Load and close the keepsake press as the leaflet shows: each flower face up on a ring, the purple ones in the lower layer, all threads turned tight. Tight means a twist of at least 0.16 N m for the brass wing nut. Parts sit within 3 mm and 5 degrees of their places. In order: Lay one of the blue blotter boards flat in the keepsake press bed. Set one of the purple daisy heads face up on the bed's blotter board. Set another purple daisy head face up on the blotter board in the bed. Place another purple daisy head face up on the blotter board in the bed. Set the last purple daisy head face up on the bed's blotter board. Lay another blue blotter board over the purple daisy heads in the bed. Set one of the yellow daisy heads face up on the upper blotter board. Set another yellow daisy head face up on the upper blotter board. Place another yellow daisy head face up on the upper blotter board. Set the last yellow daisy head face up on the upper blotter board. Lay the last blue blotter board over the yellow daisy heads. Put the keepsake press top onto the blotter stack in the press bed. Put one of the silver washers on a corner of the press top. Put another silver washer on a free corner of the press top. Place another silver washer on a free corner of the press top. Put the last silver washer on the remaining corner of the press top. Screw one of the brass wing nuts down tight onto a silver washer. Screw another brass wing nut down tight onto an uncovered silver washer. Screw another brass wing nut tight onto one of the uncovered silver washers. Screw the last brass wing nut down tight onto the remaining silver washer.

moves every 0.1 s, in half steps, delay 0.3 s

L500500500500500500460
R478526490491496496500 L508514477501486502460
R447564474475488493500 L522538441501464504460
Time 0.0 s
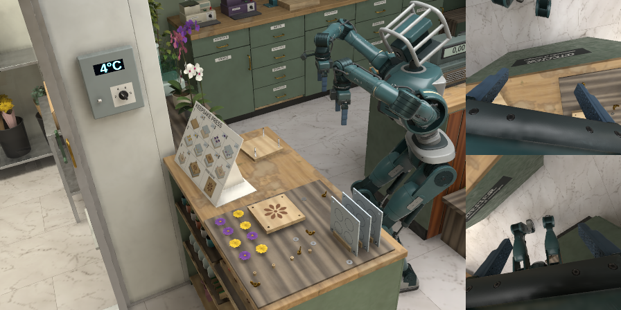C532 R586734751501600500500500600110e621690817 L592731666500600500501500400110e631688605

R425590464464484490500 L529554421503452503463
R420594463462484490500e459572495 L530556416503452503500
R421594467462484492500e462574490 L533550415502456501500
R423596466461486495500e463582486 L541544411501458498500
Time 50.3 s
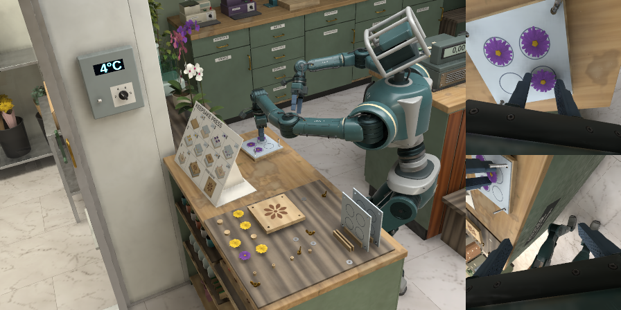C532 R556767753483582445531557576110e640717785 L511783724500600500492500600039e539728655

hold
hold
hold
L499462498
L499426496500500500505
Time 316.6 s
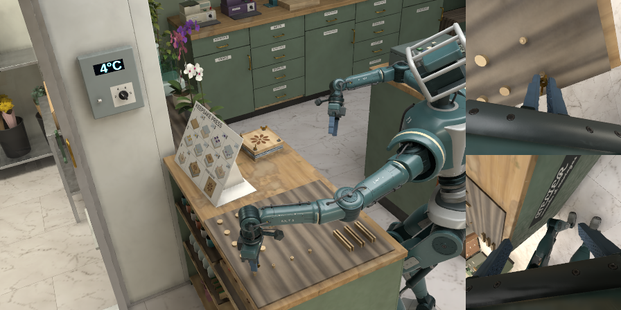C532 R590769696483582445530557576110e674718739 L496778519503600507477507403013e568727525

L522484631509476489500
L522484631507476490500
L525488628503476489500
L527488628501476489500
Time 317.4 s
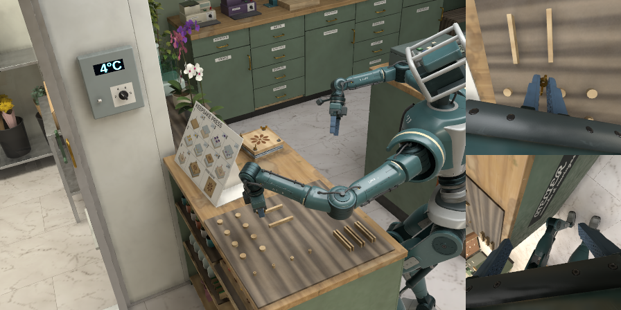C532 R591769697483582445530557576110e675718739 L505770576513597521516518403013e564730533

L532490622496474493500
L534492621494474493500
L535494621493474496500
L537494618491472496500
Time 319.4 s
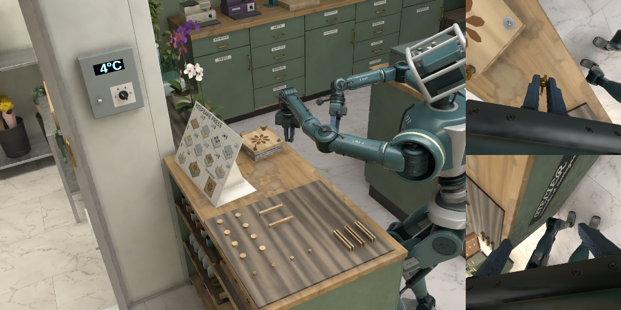C532 R591769696483582445530557576110e675718739 L540764684500600500591500458013e568722616

L501500502
hold
hold
L498500501500498500500
hold
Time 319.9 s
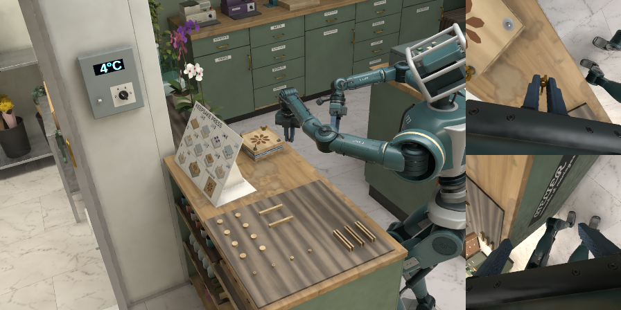C532 R591769697483582445530557576110e675718739 L540765684500600500590500457013e568722616

R500498500 L500498500
hold
L499498498
hold
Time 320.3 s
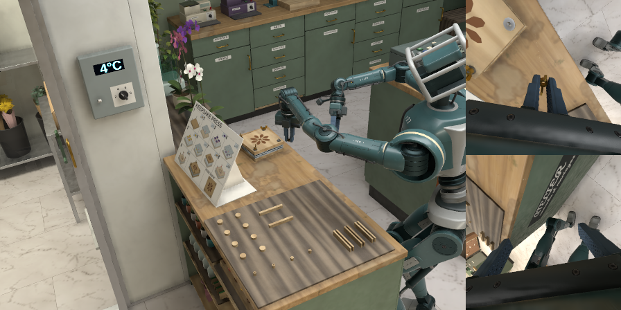C532 R591769697483582445530557576110e675718739 L540765684500600500591500458013e569722616

hold
hold
B503498500
B513492500
B527484500
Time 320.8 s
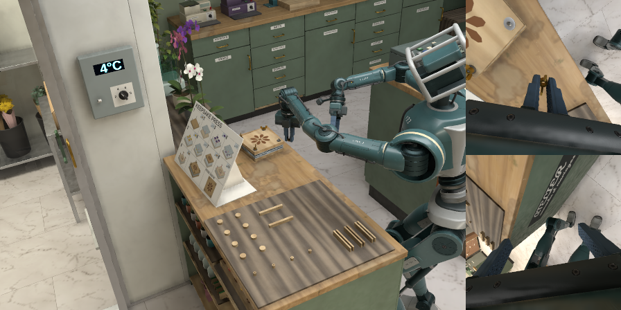C532 R591769697483582445530557576110e675718739 L540764684500600500591500458013e568722616

B537478500
B539476500
B534479500
B522487500
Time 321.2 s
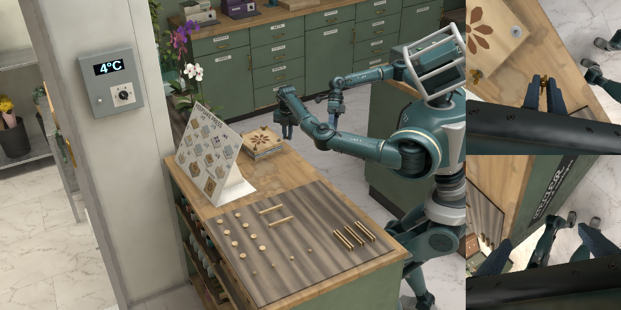C532 R588768702483582445530557576110e672718745 L537764689500600501591501458013e565722622

hold
R501496496
hold
hold
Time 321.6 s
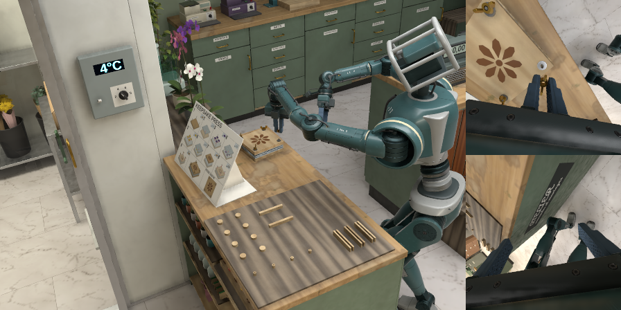C532 R581769719483582445530558576110e665718761 L530765706500600500591500458013e559722638

hold
hold
hold
hold
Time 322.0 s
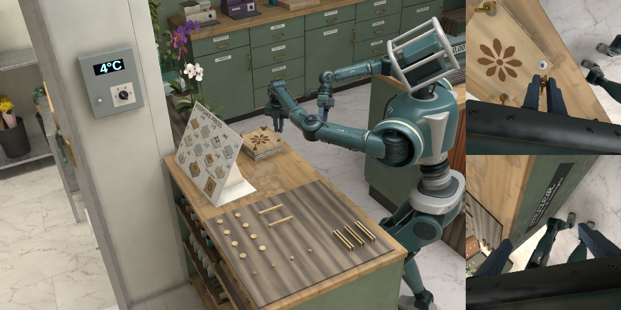C532 R581769718483582445530557576110e665718761 L530764705500600500591500458013e559722637

L500520500
L500536500
L500526500
L500506500
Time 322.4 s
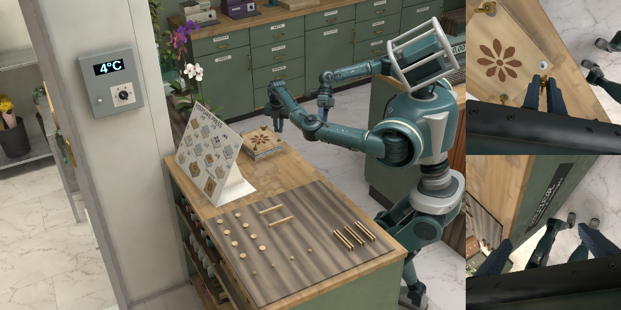C532 R581769718483582445530557576110e665718761 L530764705500600500591500458013e559722637

L500500500500502500500
hold
L500500500
hold
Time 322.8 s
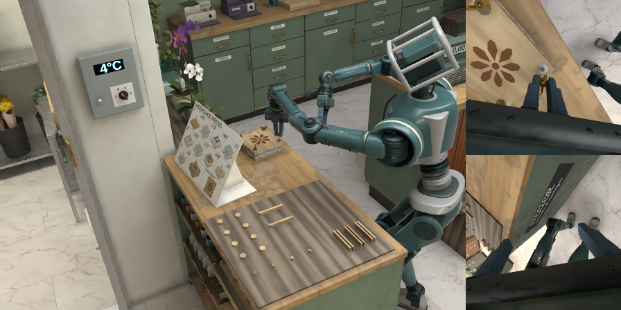C532 R581769718483582445530557576110e665718761 L530769705500600500591500458013e558725637

hold
hold
L499500498
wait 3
L502508506
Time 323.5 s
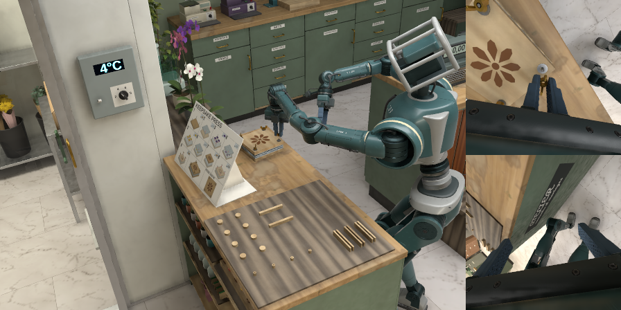C532 R581769718483582445530557576110e665718761 L530769705500600500590500457013e558725637

L503516510
L501518512
L499516511
L500510508
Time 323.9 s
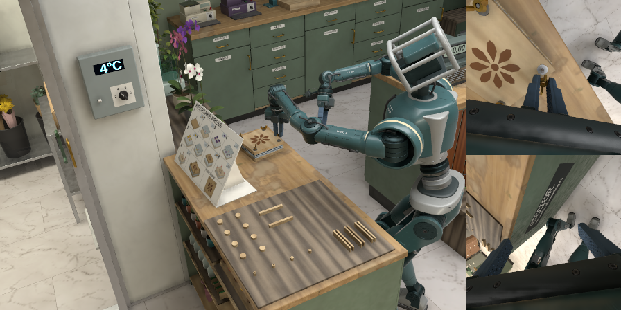C532 R581769718483582445530557576110e665718761 L530770706500600500590500457013e559725637

hold
L500500500
hold
hold
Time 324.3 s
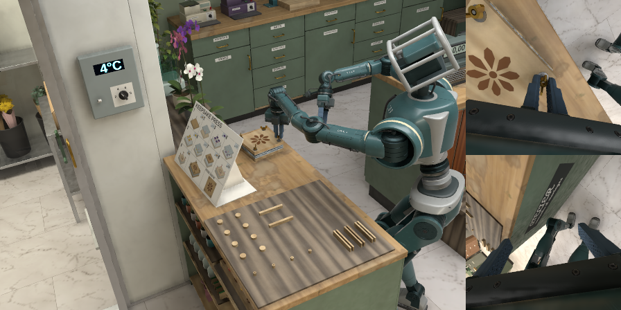C532 R581769718483582445530557576110e665718761 L530773708500600500590500457013e561726640

L500504500
L500506500
L498508501
L498506501
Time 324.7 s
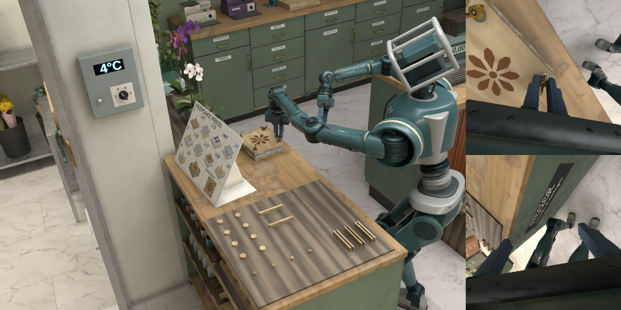C532 R581769718483582445530557576110e665718761 L530773708500600500590500457013e561726640

L500506500
L502508499
L500510500
L500500500
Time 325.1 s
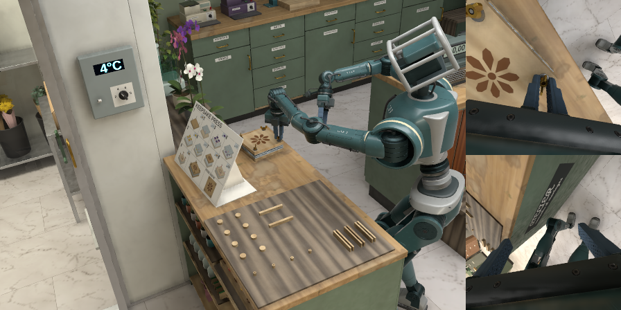C532 R581769718483582445530557576110e665718761 L530775708500600500590500457013e561727640

hold
hold
hold
hold
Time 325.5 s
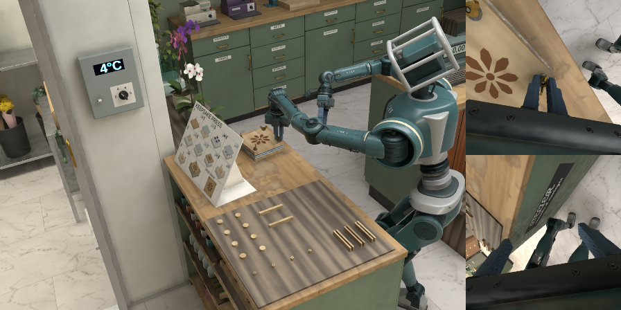C532 R581769718483582445530557576110e665718761 L530776708500600500590500457013e561727640

hold
L500500500500514500500
L500502500500550500500
L499504498500578500500
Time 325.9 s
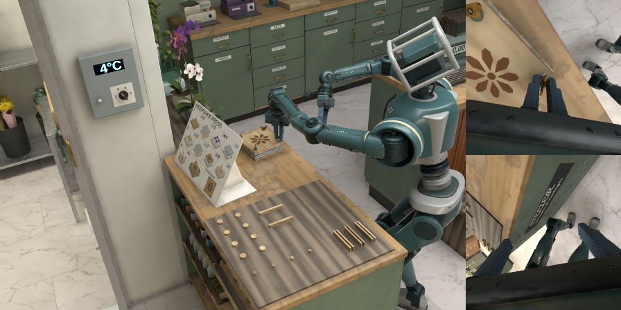C532 R581768718483582445530557576110e665718761 L530775708500600500590500457013e561727640

L499504498498588501500
L500504500498590501500
L500502500500590500500
L500502500500590500500
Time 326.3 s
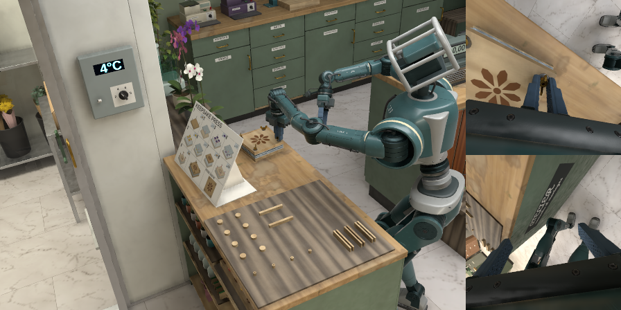C532 R581769718483582445530557576110e665718761 L530775707500600500564500424013e561727639

L500504500500590500500
L500506500501592502500
L500506500501592502500
L500504500498590501500
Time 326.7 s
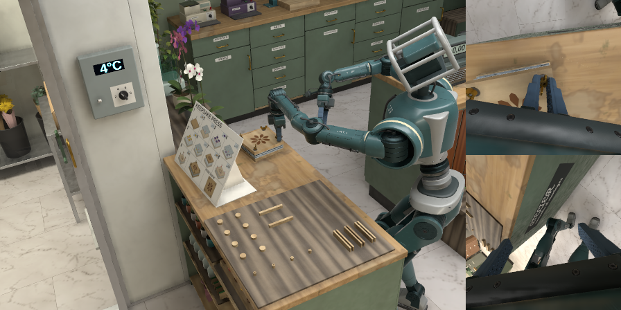C532 R581769718483582445530557576110e665718761 L530776707500600500500500400013e561727640

L500504500498590501500
L500504500498590501500
L500506500498590501500
L500504500498592501500
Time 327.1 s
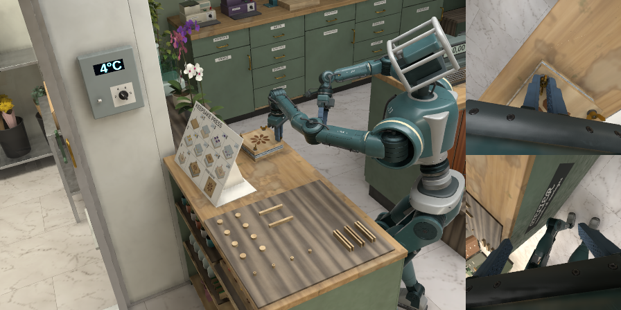C532 R581769718483582445530557576110e665718761 L530776707500600500436500423013e560727639

L500504500500592500500
L500504500500592500500
L500504500498590501500
L500504500498590501500
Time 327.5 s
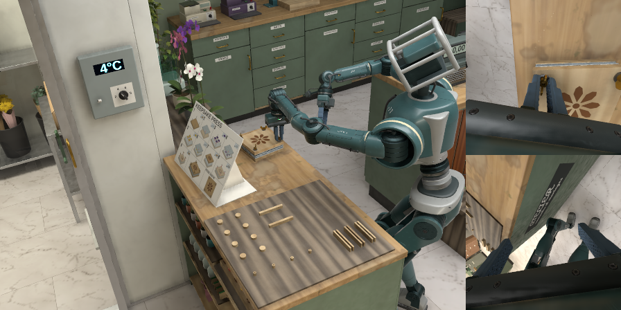C532 R581769718483582445530557576110e665718761 L530776707500600500401500483013e560727639

L500504500500590500500
L500504500500590500500
L500502500501592502500
L500502500501592502500
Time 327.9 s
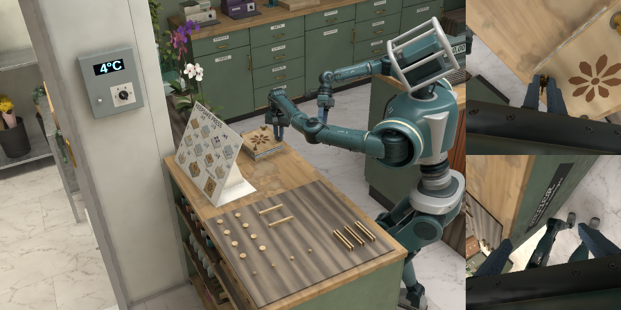C532 R581769718483582445530557576110e665718761 L530776707500600500413500550013e561727639

L500504500498590501500
L500504500498590501500
L500502500500592500500
L500502500500592500500
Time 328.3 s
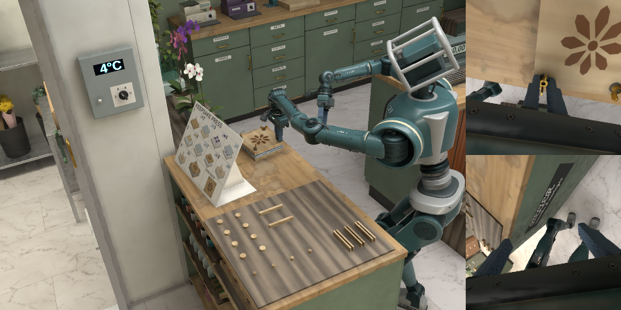C532 R581769718483582445530557576110e665718761 L530776707500600501466500594013e560727639

L500504500501590502500
L500502500500592500500
L500502500498592501500
L500502500498572501500
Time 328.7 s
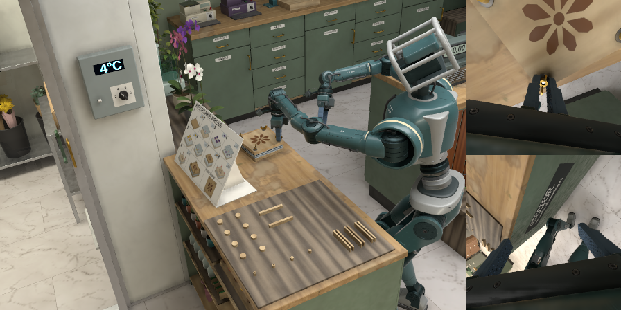C532 R581769718483582445530557576110e665718761 L530776707500600500534500594013e560727639

L500502500500536500500
hold
hold
L500502500500490500530
